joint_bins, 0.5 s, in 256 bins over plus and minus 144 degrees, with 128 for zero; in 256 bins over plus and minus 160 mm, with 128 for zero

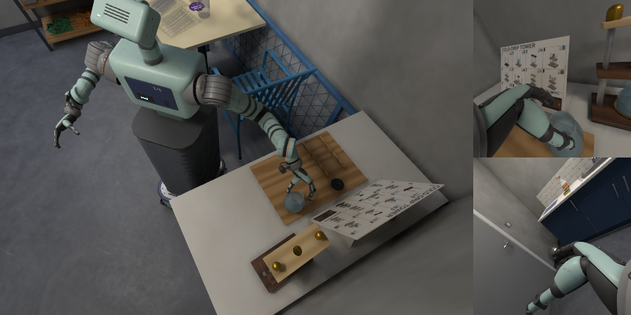R joints -46 36 16 139 68 -17 81, 296 -334 197, 67 73 -10, 69 -67 -27, 81, tips 13 -10 103, 18 89 104, 3 90 105. L joints -26 27 55 124 54 -92 99, 205 640 167, 53 3 -85, 6 -100 0, 70, tips 13 2 105, 20 -80 105, 5 -81 105. Torso joints 293. Base. Camera 628 492 1115, -46 -13 -88, -31 95 3

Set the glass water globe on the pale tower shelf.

128 128 128 128 128 128 128 255 128 128 128 128 128 128 128 128 128 128 128 128 128 128 128 128 222 128 128 128 128 128 128 128 128 128 128 128 128 128
